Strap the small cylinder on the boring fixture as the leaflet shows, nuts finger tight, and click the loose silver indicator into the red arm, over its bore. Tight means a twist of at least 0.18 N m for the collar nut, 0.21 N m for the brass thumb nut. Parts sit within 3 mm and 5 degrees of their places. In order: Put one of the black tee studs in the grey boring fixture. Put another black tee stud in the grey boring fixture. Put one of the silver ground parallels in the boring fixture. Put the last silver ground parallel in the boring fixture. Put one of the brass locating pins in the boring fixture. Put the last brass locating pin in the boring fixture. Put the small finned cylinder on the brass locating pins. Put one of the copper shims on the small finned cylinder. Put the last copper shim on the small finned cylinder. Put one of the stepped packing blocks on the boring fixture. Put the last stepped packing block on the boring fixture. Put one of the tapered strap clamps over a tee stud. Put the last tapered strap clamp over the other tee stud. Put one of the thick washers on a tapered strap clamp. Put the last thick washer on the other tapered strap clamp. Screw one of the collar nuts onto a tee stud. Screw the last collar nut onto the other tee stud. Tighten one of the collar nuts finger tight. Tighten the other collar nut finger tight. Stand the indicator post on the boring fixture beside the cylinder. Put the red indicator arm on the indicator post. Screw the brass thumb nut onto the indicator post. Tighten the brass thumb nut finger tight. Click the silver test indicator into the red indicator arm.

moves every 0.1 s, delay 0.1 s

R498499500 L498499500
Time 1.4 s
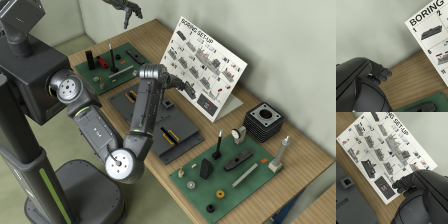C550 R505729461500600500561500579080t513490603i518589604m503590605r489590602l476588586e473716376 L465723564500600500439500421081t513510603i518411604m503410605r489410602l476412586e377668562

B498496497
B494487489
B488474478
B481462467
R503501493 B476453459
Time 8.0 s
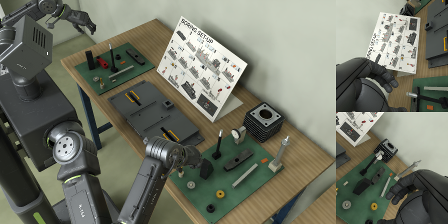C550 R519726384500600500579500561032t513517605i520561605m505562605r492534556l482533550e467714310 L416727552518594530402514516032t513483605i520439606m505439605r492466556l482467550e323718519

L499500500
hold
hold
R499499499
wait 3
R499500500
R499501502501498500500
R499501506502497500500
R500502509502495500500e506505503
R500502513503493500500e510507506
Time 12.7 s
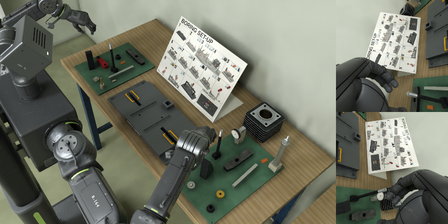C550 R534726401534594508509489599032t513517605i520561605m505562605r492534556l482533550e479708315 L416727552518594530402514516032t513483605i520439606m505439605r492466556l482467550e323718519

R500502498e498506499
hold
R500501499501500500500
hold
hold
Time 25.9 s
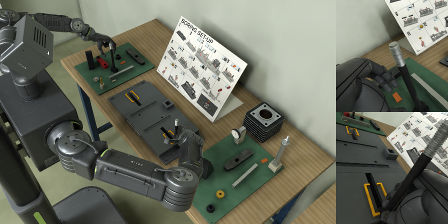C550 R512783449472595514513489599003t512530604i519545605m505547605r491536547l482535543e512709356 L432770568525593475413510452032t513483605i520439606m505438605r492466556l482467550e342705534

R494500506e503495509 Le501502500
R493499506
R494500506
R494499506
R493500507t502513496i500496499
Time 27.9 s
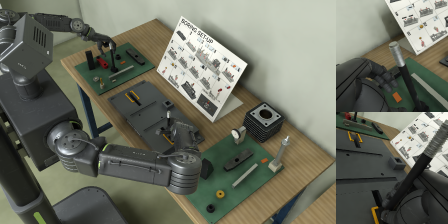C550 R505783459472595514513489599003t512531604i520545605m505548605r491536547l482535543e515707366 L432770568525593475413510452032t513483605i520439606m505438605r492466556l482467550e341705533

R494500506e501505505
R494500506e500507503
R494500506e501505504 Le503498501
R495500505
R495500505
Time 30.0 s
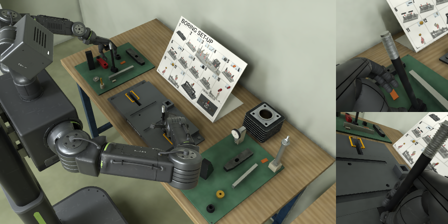C550 R500783465472595514513489599007t512528605i520547605m505549605r491536547l482535543e515709371 L433777567526593475414510449032t513483605i520439606m505438605r492466556l482467550e344706535

Rt500491500i500510500m500508500r500499503l500499502 L507516487501498500500t500494500i500506500m500505500e507506502
Ri500510500m500508500l501498503 L506511487m500505500
Ri500508500r500499506l500498505 L505505490t500495500i500506500m500505500
R500500499r500499504l500499502 Lt500495500i500506500m500505500
R505499498r500500503l500500501 Li500506500m500505500
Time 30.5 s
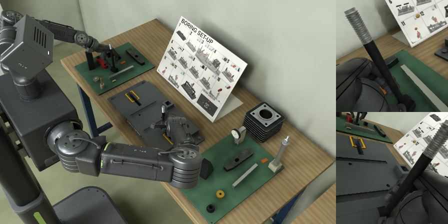C550 R500783465472595514513489599026t512520605i520558605m505558605r491534551l482533547e515709371 L436782563526594476415510448019t513477605i520446606m505445605r492466556l482467550e346707535

R510497497i500501500r500500502l501500501 Lt500495500i500506500m500505500
R516491496l501499502 Lt500495500i500506500m500505500
R519483496r500500502e499495492 Lt500495500i500504500m500505500
R518471496e499489491 Lt500495500i500501499m500506500
R515462497l500500501 Lt500498499i500504499m500501499
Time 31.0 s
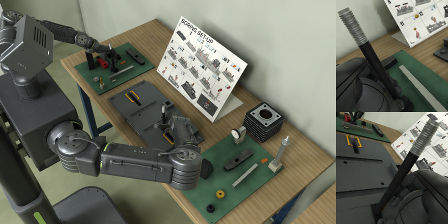C550 R505780465472595514513490599027t512519604i520559605m505559605r491534555l482532549e515708368 L436783563526594476415510448007t513471605i520452606m505451606r492466556l482467550e346707535

R510462498 Lt500494498i499506498m500503498r500500499
R507468498l500501501 Lt501489496i498508498m499505497r500500497l500500498
R504480498 Lt501491497i499505498m500504498
Rr500499500 Ll501500498
R500496499 L500495499r500500498l501500498
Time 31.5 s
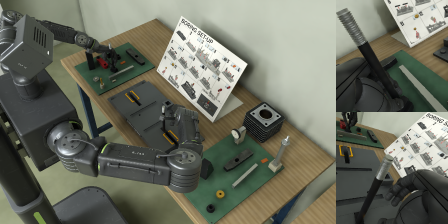C550 R508769464472595514513489599027t512519604i520559605m505559605r491534555l482533550e515704365 L436783563526594476415510448004t513470604i520454606m505452605r492466553l482467548e346707535

L500490499r500500498
L500482499
L499476499t501491497i498505498m499504498r500500498l500500498
L499476499r500500498
L499479499t501489496m499505497r500500498l500500498
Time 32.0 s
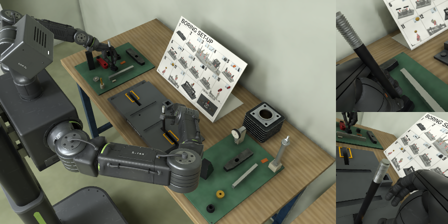C550 R509768464472595514513490599027t512519604i520559605m505559605r491533555l482533550e515704365 L436778563526594476415510448004t513470604i520454605m505452605r492467551l482467546e343706534

L500486499t501488496i499506498r500499498
Ll500499498
Lm500505498r500499498l500499499
Lt502489496
hold
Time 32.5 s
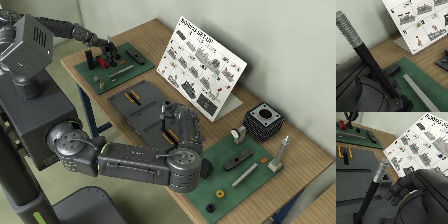C550 R509768464472595514513490599027t512519604i520559605m505559605r491533555l482533550e515704365 L436774563526594476415510448003t512469604i520455605m505452605r492466548l482466543e342706534

hold
R502495494500502499500t501501500 L502497492500502500500
R505489488499504498500 L506496484500504500500m500506497r500499499l500499499
R511478477498507496500 L512494470501508500500
R516468467497510494500 L518493457502512500500
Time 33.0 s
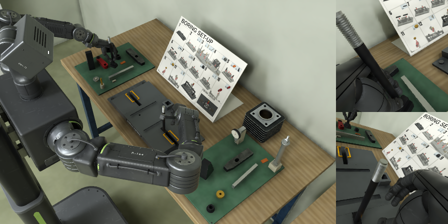C550 R510766462474596514516490598026t513520605i520559605m505559605r491533555l482533550e514702362 L438773560525594475414510451003t513469604i520455605m505452605r492465547l482465543e342706534

R521460459495513492500 L523492446502515500500
R523456455494515492500e482481458 L526491439502517500500
R525453454494515492500 L527493436502518500500
R525453453493515492500 L527498436502518500500
R525453453493515492500 L523510444502517500500
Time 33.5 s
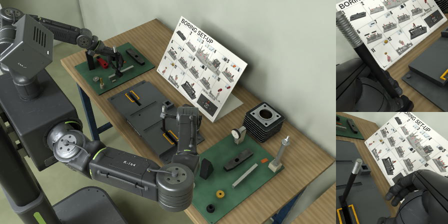C550 R520750446487599511533494594026t513520605i520559605m505559605r491533555l482533550e507696345 L447771538519594474405511470003t513469604i520455605m505452605r492465547l482465542e348704536

R525453452492515492500 L519520454502515500500
R525454454492515492500 L512525470501511500500
R523456456492514493500 L506524483
R518464464493512494500 L502517492
R513473473495509496500
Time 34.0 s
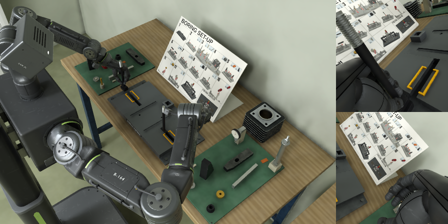C550 R530733429498600503550498587026t513520605i520559605m505559605r491533555l482533550e500696334 L453780526515595472402511484003t513469604i520455605m505452605r492465547l482465542e357706539

R507483483496505498500
hold
hold
hold
hold
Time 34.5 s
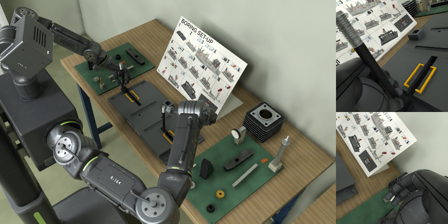C550 R532729424500600500553500585026t513520605i520559605m505559605r491533555l482533550e499696333 L453781526515595472402511484003t513469604i520455605m505452605r492465547l482465542e358707539

hold
L499500499
hold
L500501499500501500500
L500502499500501501500
L500502499e503506500
L500502499e501506500
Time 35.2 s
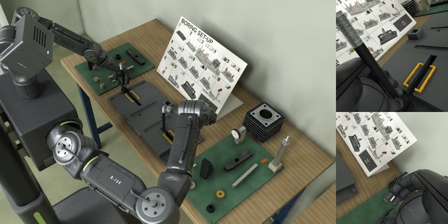C550 R532729424500600500553500585026t513520605i520559605m505559605r491533555l482533550e499696333 L453782526514595472402511485003t513469604i520455605m505452605r492465547l482465542e358707539

L501502498e503507500
L502502497
L502502496
L503501495
L503501494
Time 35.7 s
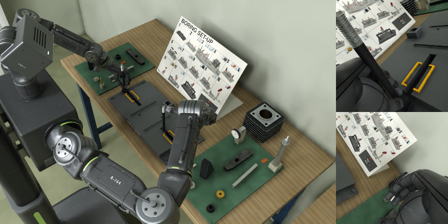C550 R532729424500600500553500585026t513520605i520559605m505559605r491533555l482533550e499696333 L454783525514595472402510485003t513469604i520455605m505452605r492465547l482465542e359709539

L504501493
L504500493
L504500493
hold
hold
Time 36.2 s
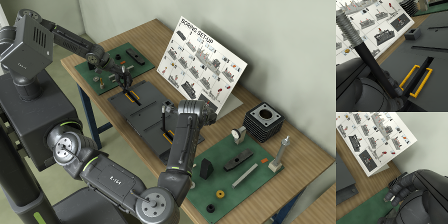C550 R532729424500600500553500585026t513520605i520559605m505559605r491533555l482533550e499696333 L455783523514595472402510485003t513469604i520455605m505452605r492465547l482465542e360709540

L500500498
hold
hold
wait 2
L500500498
L501500497
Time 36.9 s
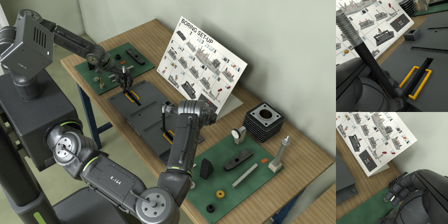C550 R532729424500600500553500585026t513520605i520559605m505559605r491533555l482533550e499696333 L456783522514595472402510485003t513469604i520455605m505452605r492465547l482465542e361709540

L502500496
L502500496
L502500495
L503500494
L504500494
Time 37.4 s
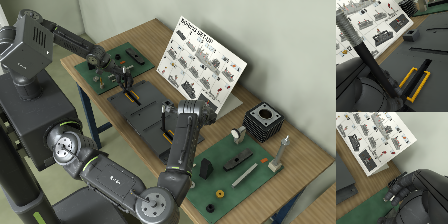C550 R532729424500600500553500585026t513520605i520559605m505559605r491533555l482533550e499696333 L457783521514595472402510485003t513469604i520455605m505452605r492465547l482465542e362710540

L504500493
L504500493
L504500492
L504500493
L504500493
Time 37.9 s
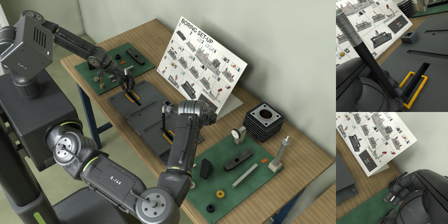C550 R532729424500600500553500585026t513520605i520559605m505559605r491533555l482533550e499696333 L459783519514595472402510485003t513469604i520455605m505452604r492465547l482465542e363711540

L504500493
L505500492
L505500492
L505500492
L504500493
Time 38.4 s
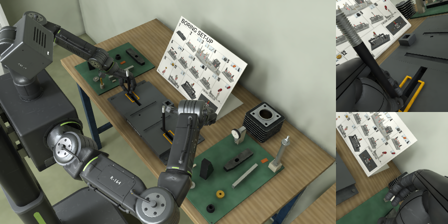C550 R532729424500600500553500585026t513520605i520559605m505559605r491533555l482533550e499696333 L460783516514595472402510485003t513469604i520455605m505452604r492465547l482465542e365712540

L504500493
L504500493
L504500493
L504500493
L504500492t500489496m500505498r499499500
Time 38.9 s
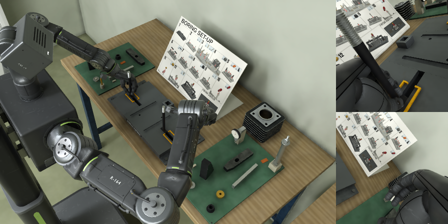C550 R532729424500600500553500585026t513520605i520559605m505559605r491533555l482533550e499696333 L462783514514595472402510485003t513469604i520456605m505452604r492465547l482465542e367714540

L504500492
L504500492
L504500493
L504500493
L504500492
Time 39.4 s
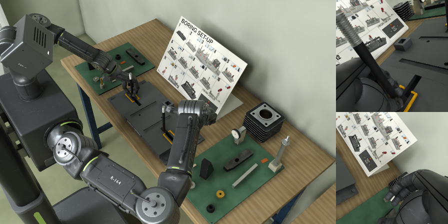C550 R532729424500600500553500585026t513520605i520559605m505559605r491533555l482533550e499696333 L464783512514595472402510485003t513469604i520456605m505452605r491464547l482465542e368715540

L505500492
L505500492
L504500492
L504500492
L504500493
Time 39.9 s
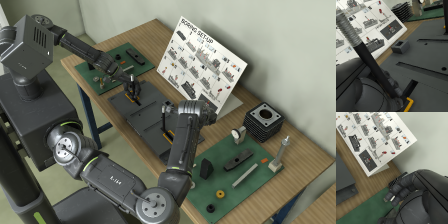C550 R532729424500600500553500585026t513520605i520559605m505559605r491533555l482533550e499696333 L466783509514595472402510485003t513469604i520456605m505452605r491464547l482465542e370716540

L504500492
L505500492
L505500491
L504500492
L504500492
